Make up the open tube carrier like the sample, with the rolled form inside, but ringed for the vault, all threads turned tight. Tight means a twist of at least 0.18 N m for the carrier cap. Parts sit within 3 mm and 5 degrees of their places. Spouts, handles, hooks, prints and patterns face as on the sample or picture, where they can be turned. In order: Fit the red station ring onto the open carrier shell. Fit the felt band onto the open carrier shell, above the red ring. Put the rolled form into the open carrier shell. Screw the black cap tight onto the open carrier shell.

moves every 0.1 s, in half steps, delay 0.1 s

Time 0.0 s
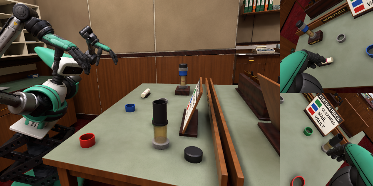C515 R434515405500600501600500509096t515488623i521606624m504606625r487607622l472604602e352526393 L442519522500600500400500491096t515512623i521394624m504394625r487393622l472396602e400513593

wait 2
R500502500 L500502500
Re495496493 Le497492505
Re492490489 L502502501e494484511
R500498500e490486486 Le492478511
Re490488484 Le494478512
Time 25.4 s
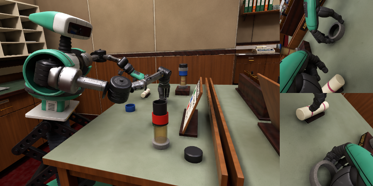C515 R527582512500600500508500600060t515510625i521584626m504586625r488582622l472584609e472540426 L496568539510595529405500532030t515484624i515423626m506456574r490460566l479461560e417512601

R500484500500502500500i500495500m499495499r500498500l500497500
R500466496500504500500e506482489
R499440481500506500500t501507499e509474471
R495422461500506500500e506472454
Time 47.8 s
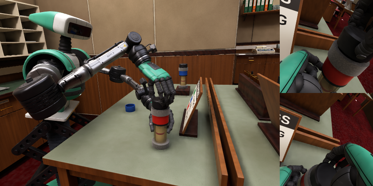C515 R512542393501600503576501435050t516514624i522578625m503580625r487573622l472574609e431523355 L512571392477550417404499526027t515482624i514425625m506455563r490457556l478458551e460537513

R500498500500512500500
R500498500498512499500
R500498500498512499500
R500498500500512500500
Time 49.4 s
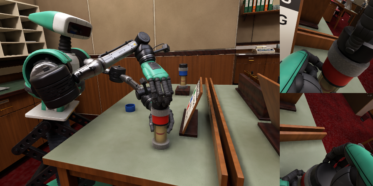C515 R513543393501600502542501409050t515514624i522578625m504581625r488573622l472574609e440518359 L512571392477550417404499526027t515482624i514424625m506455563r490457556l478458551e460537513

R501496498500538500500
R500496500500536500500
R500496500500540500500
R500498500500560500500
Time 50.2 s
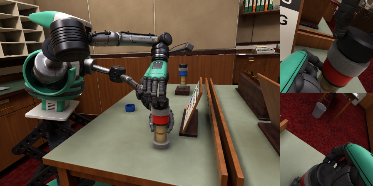C515 R513543391501600499462500408050t515514624i522578625m504581625r488573622l472574609e449490372 L513571392477550417404499526027t515482624i514424625m506455563r490457556l478458551e460537513

R496496498502538501500
R498496499502538501500
R499496502500538500500t502533492i499481496
R497496501500544500500t501517498i499491499m500494499r500498500
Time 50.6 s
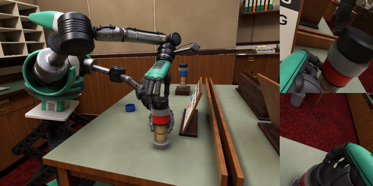C515 R513543391501600499437500423050t515514624i522578625m504581625r488573622l472574609e452486378 L513571392477550417404499526027t515482624i515424625m506455563r490457556l478458551e460537513

R497496501500554500500t500499500i500500501m500500501r500501500
R498496499500544500500i500501500m500501500l500501500
R500498500500520500500t500499500i500501500m500502500r500502500l500502500
R502500501502488501500t500499499i500502499m500502499r500502500l500503500e495492504 Lt501466490
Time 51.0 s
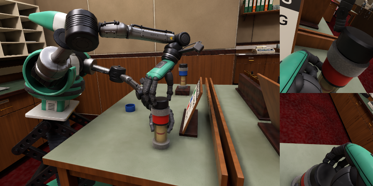C515 R512543391500600498415499447055t515511625i522580626m504582626r487574622l472575609e454483384 L513571392477550417404499526027t515482624i515424625m506455563r490457556l478458551e460537513

R501500503500458500500t500498500i500503500m500503500r500503500l500504500
R503498504500426500500t500492500i500508500m500508500r500512500l500513500
R503498504501402498500t500494500i499508500m500507500e460502452
R501500503501388498500t500498500i499504500m500503500e452528428
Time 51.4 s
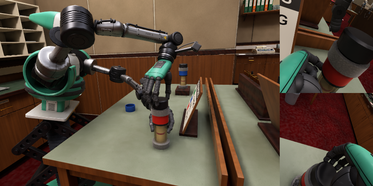C515 R513543391501600499442500418066t515507624i522587626m504589626r487583622l472586610e452481382 L513571392477550417404499526027t514482624i515424625m506455563r490457556l478458551e460537513

R499500502500384500500i499499500m500498500e448556414
R499498502500384500500i500497500m500496500e441568415
R499500502501384498500e432580419
R497500501501384498500
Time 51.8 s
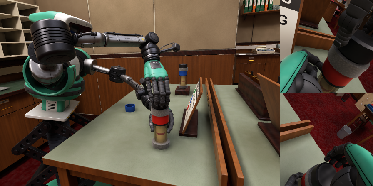C515 R513543393501600502525502403066t515506624i521587626m504588626r487587622l472589609e441490366 L513571392477550417403499526027t514482624i515424625m506455563r490457556l478458551e460537513

R496500498500384500500e420592438
R495500497500384500500
R493504496500384500500
R494504499500384500500
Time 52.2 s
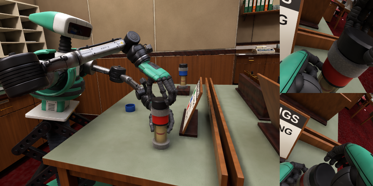C515 R512543393500600503590501457065t515506624i521587626m504587626r487587622l472589609e424509353 L513571392477550417403499526027t514482624i515424625m506455563r490457556l478458551e460537513

R496504498502386501500
R496502498502388501500
R496502498504388500500
R496502498504386502500
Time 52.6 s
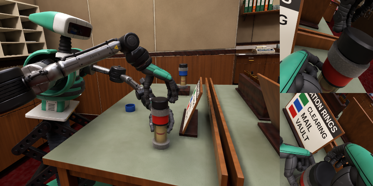C515 R511543393498600502593501538065t515506624i521587626m504587626r487587622l472589609e415517350 L513571392477550417403499526027t514482624i515424625m506455563r490457556l478458551e460537513

R498500499504384502500
R500500500504382500500e568450524
R501500498503380499500 Lt503466490
R502498496503380499500e594446549
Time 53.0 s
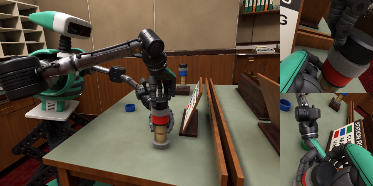C515 R510543392497600502532499595065t515506624i521587626m504587626r487587622l472589609e424510352 L513571392477550417403499526027t514482624i515425625m506455563r490457556l478458551e460537513

R501502498502382501500
R503498499500392500500t500505500i500496500m500495500r500495500l500496500
R503500499499412502500
R500500500499440502500t500505500i500496500m500495500r500495500l500496500
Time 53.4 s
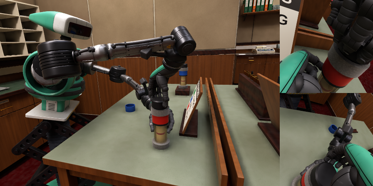C515 R510543391498600501453498588061t515509624i521585626m504584626r487584622l473586610e443502363 L513571392477550417404499526027t514482624i515425625m506455563r490457556l478458551e460537513

R500500500499472502500t500504500i500496500m500499500r500495500l500496500
Rt500504500i500495500r500495500l500496500
Rt500499500i500495500r500495500l500496500
R499500502t500504500i500498500m500498500l500496500e499494502
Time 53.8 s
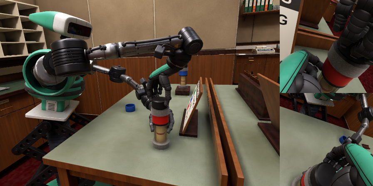C515 R511543391497600500437498578054t515512624i521581626m504583626r487578622l472581609e449501368 L513571392477550417403499526027t514482624i515425625m506455563r490457556l478458551e460537513

Rt501518498i499492499m500494499e497494501
Rt502531494i499486498m500491498
Rt502535492i499483497m501490498
Rt502535490i500480496m501488497
R497500501500512500500m501487497r500497500l500497500
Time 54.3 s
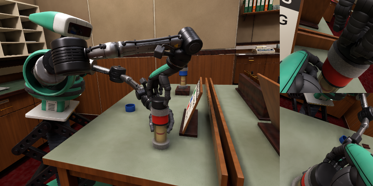C515 R510543391497600500437498578050t515515624i521580626m504581626r487576622l472578609e449501368 L513571392477550417403499526027t514482624i515425625m506455563r490457556l478458551e460537513

R497500501500536500500t502534491 L498500499501500498500
R497500501499566497500r500495499
R496500503499594497500e423518444
R496500503501612498500
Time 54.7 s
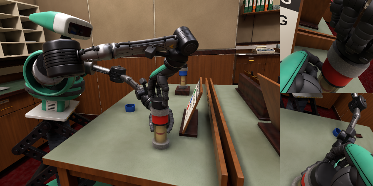C515 R510543392497600500459499591050t515515624i522579625m504581625r487574622l472575609e444502363 L512571392477551417404500526027t514482624i515425625m506455563r490457556l478458551e460537513

R497500501501618498500
R500502500500620500500
R504502502500620500500
R504500502501618498500t503535490r501496499
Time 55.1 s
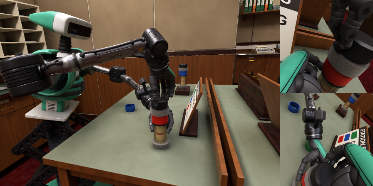C515 R510543393498600502541499591050t515515624i522579625m504581625r487574622l472575609e424510352 L512571392477551417404500526027t514482624i515425625m506455563r490457556l478458551e460537513

R504500500499616497500
R505500498500614500500
R507500499500614500500
R507498499500614500500
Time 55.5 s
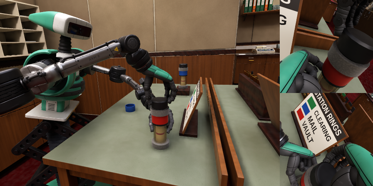C515 R510543393500600503596499529050t516515624i522579625m504581625r487573621l472575609e414517350 L512571392477551417404500526027t514482624i515425625m506455563r490457556l478458551e460537513

R506498501501616498500e550462512
R507498499501618498500e566440521 Le500498500
R505496498500618500500
R505496496500618500500
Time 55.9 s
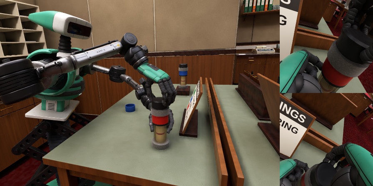C515 R512543393502600504585501448050t516515624i522579625m504581625r487573621l472575609e423510352 L512571392477551417403500526027t514482624i514425625m506455563r490457556l478458551e460537513

R505496498500618500500e590440556
R503496499499618502500
R500498500499618502500e575446568
R498498499501618503500
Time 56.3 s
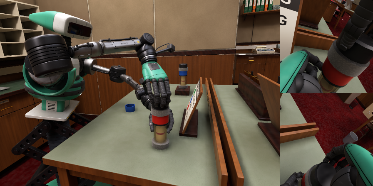C515 R512544392503600502515501401050t516515624i522579625m504581625r487573621l472575609e441498363 L512570392477551417404500526027t515482624i515425625m506455563r490457556l478458551e460537513

R499498497501618503500
R499496497502612501500t501524495i499487498m500492498r500498500
R498496499502592501500t500506500i500497500m500498500r500499500
R498496499503566499500t500499500i500501500m500501500r500501500l500501500
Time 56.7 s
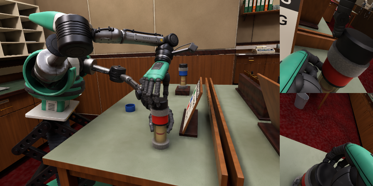C515 R512544391502600498436500424050t516515624i522579625m504581625r487573621l472575609e452486378 L512571392477551417404500526027t514482624i515425625m506455563r490457556l478458551e460537513

R500496500503534499500t500499500i500501500m500501500r500502500l500502500
R502498501502504501500t500499500i500502500m500502500r500502500l500503500e502492510
R501498503500470500500t500498500i500502500m500502500r500503500l500503500e492484503
R501498503500440500500t500492500i499506500m500506500r500509500l500510500
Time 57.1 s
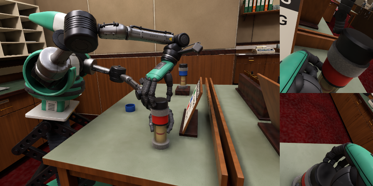C515 R512544391501600499416500445055t516512625i522582626m504583626r487575622l472577609e454484383 L512571392477551417404500526027t514482624i515425625m506455563r490457556l478458551e460537513

R501498503500410500500i499508500m500507500r500511500l501509500e467496465
R503500504500392500500t500496500i499506500m500504500l501506500e456518441
R501498503498386499500i499500500m500500499l500502500e449542424
R499498502499384497500t499501500i500497500m500497500l500502500e442564416
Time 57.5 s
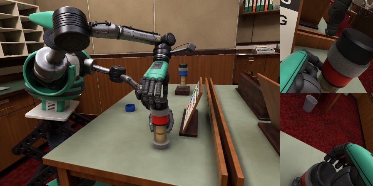C515 R512544392502600500463501407069t516505625i521590626m504590626r487586622l473587610e448483376 L512571392477551417403500526027t514482624i515425625m506455563r490457556l478458551e460537513

R499500502498384499500e434576418
R497500501498384499500e426586425
R496500500498384499500
R495500497498384499500l500501500
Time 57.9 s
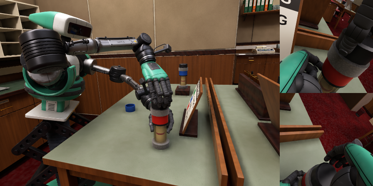C515 R512544393502600502547501412066t515506625i521587626m504587625r487587622l473589609e434499359 L512571392477551417403500526027t514482624i515425625m506455563r490457556l478458551e460537513

R494502499499384502500
R494502499499384502500
R496504498500386500500
R496504498502386501500
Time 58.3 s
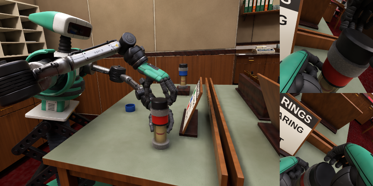C515 R511543394500600503598500479066t515506625i521587626m504587626r487587622l473589609e418514350 L512571392477551417403500526027t514482624i515425625m506455563r490457556l478458551e460537513

R495502497502386501500
R496502498502386501500
R498500499502386501500
R498500499502384501500
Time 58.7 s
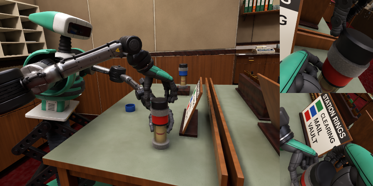C515 R510544393499600502581499558066t515506625i521587626m504587626r487587622l473589609e415517350 L512571392477551417403500526027t514482624i515425625m506455563r490457556l478458551e460537513

R499498497502382501500
R501498498502380501500e593446542
R501500498501380503500
R503498499499386502500t500502500i500498500m500497500r500497500l500498500
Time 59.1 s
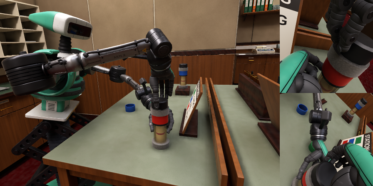C515 R509544392498600501509499600066t515506625i521587626m504587626r487587622l473589609e431507355 L512571392477551417403500526027t514482624i515425625m506455563r490457556l478458551e460537513

R502498501499404502500t500504500i500496500m500495500r500495500l500496500e579472557
R502498501499428502500t500504500i500496500m500495500r500495500l500496500
R500498500499460502500t500504500i500496500m500495500r500495500l500496500
R500500500499486502500t500504500i500495500m500495500r500495500l500495500
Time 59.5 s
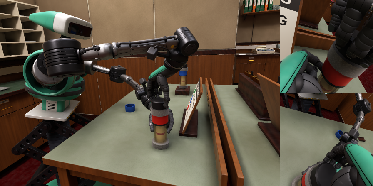C515 R510543391499600500442499582059t515509625i521583626m504583626r487583622l473585609e447501366 L512571392477551417404500526027t514482624i515425625m506455563r490457556l478458551e460537513

R498500499t500504500i500495500m500498500r500495500
R497500501500500500500t500499500i500495500m500500499r500495500l500496500
Rt500506499i500497499m500497499l500496500
Rt501520498i499491499m500494499
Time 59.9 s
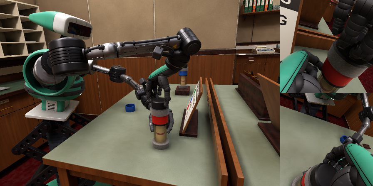C515 R510543391498600500437499578054t515511625i521579626m504581626r487577622l473580609e448501367 L512571392477551417403500526027t514482624i515425625m506455563r490457556l478458551e460537513

Rt502533493i499486497m500491498
Rt503535492i499483497m500490498
R500500500500504500500t503535491i500481496m500487497r500498500l500498500
R499500502500524500500i500480496r500497500l500497500
R499500502500550500500
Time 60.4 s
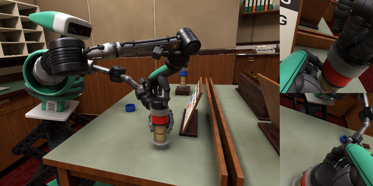C515 R510543391498600500438499578050t515514624i521579625m504580625r487575622l473576609e448501367 L512571392477551417404500526027t514482624i515425625m506455563r490457556l478458551e460537513

R497500501500578500500t502534491r501495499
R497500501501598498500e420520447
R499500502501606498500
R499500502500610500500
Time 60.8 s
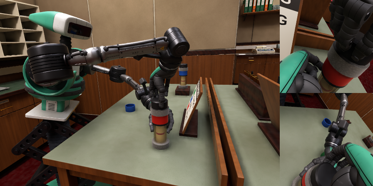C515 R510543392498600500486499599050t515514624i522578625m503580625r487574622l473574609e437504359 L512571392477551417404500526027t514482624i515425625m506455563r490457556l478458551e460537513

R501500503500610500500
R502502501501610498500
R504500500501610498500
R504500500500610500500
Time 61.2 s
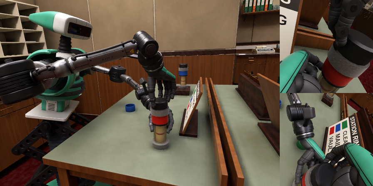C515 R510544393498600503561499579050t515514624i522578625m503580625r487573622l473574609e420514351 L512571392477551417404500526027t514482624i515425625m506455563r490457556l478458551e460537513

R504500500498610499500
R504500500499610497500
R505498498501610498500
R507498499503610499500
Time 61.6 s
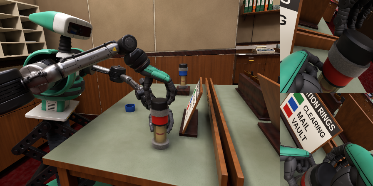C515 R510544393501600503599499511050t516514624i522578625m503580625r487573622l473574609e414517350 L512571392477551417404500526027t514482624i515425625m506455563r490457556l478458551e460537513

R507498499501608498500e561448518 L501502503e502500501
R506498501501608498500
R505496498500610500500
R504496500500606500500
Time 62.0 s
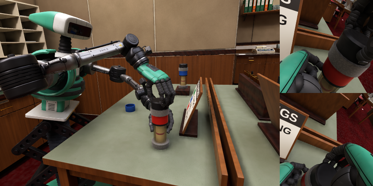C515 R512544393503600503577500437050t516514624i522578625m503580625r487573622l473574609e425508353 L512571392477551417404500526027t515482624i515425625m506455563r490457556l478458551e461537513

R503496499500588500500
R501496498500568500500e549468537
R500496500500556500500
R500496500500550500500
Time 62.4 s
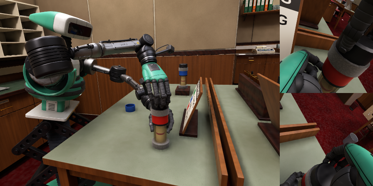C515 R512544392503600501522500403050t516514624i522578625m503580625r487573622l473574609e440499362 L512571392477551417404500526027t515482624i515425625m506455563r490457556l478458551e461537513

R500496500502546501500
R498496499502546501500
R498496499500546500500
R498496499500546500500
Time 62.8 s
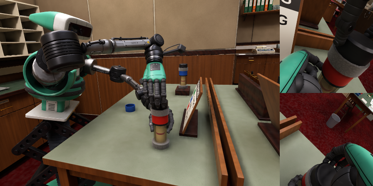C515 R512544392503600500486501401050t515514624i522578625m503580625r487573622l473574609e446496367 L512571392477551417404500526027t514482624i515425625m506455563r490457556l478458551e461537514

R500496500502546501500
R500496500502546501500
R497496501501546498500
R497496501501548498500
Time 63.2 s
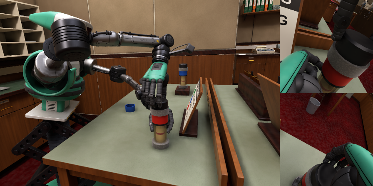C515 R512544391502600499453500412050t514514624i522578625m504580625r487574622l473574609e450489374 L512571393477551417404500526027t514482624i515425625m506455563r490457556l478458551e461537514

R498498499502548501500
R500498500502544501500 Lt504465489i504534489
R500500500500486500500t509535491m501486497r500495499e496506491 L500500500500500500500
Rt512535491i498483496
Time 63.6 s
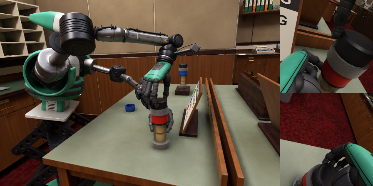C515 R512544391502600498427500432050t508514624i523577625m504580625r488575622l473574609e453485380 L512570393477551417404500527027t512482624i515424625m506455563r490457556l478458551e461536514

hold
R500498500
hold
Rt504522497i498489499m500492499r500498500 Lt503479495i504522495
Rt501504500i500498500m500498500r500499500 Lt501496500i501504500
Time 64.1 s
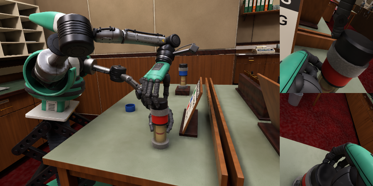C515 R512544391502600499437500422051t514513624i522578625m505580625r487574622l473574609e451487377 L512570393476551417404500527027t513482624i514424625m506455563r490457556l478458551e461536514

Rt500499500i500501500m500501500r500501500l500501500 Lt500501500i500499500
Rt500499500i500501500m500501500r500502500l500502500 Lt500501500i499499500
Rt500499500i500502500m500502500r500503500l500503500 Lt500501500i500499500
Rt500498500i500502500m500502500r500503500l500503500 Lt500502500i500498500
Rt501493500i500507500m500507500r500510500l500511500 Lt500508500i500493500m500501503r500502502l501501502
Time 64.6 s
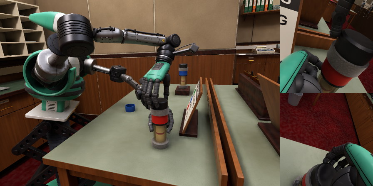C515 R512544391502600499437500423056t513510624i522580625m505582625r487576622l473576609e451487377 L512571393477551417404500527031t513485624i514421626m506455563r490457556l478458551e461537514

Ri499508500m500508500r500511500 Lt501508500i500492500m500501507r500502504l500501503
Rt501497500i499505500m499505500 Lt502505500i501496500m500502507r500502507l501502506
Rm499500500 Li501500500m500500506l500501504
R497498501t501496500i500505500m499503500r501506500l500507498 L502498505t501504500i501497500m500500505r500500502l500500503
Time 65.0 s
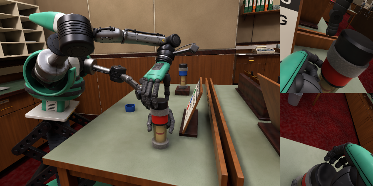C515 R512544391502600499437500423068t514505624i521587626m504590625r487587622l473587609e451487377 L512571393477551417404500527041t514492624i514415626m506457570r490459562l478460555e461537514

R497492501500496500500t501494500i500507500m500505500r501508500l500508498 L505494516t500509500i500491500r500500502l500500502
R500484500500488500500l500507498 L509490534r500500502
R500472500500480500500r500503500 L515484558t500505500
R499464502500474500500t500499500 L521480576r500500502l501500501
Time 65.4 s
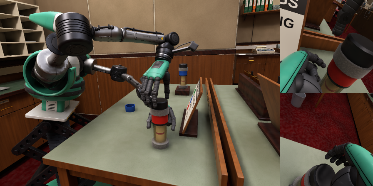C515 R512542391502600499442501419079t515500625i521594626m504594625r488595622l472595607e451486377 L514569398477551417404500527053t515500624i514406626m506457574r490459564l478460558e462536517

R498456499498470499500 L524478584e511480578
R498454490498468499500 L519480575
R500456473500468500500e470484484 L513484554l500501501
R502458458500468500500 L507492531
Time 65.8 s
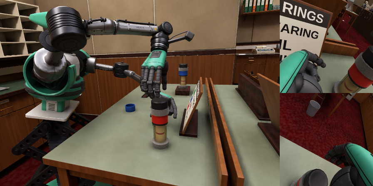C515 R512533390503600499461500408080t515499624i521594626m504594625r488595622l472596607e446482375 L518565414477551417404500526054t515501624i514406626m506457574r490459566l479460559e464533533

R503460452500470500500 L502496513
R502468454500476500500e477518470
R501476467500484500500
R501488480498490499500
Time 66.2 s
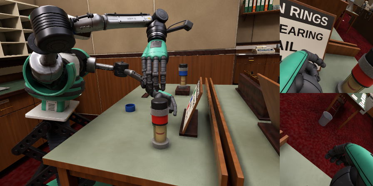C515 R512525380503600500481501402080t515499624i521594626m504594625r488595622l472596607e440483370 L519564417477551417404500527054t515501624i514406626m506457574r490459566l478461560e464533536

R499494493498496499500
R498498499
hold
hold
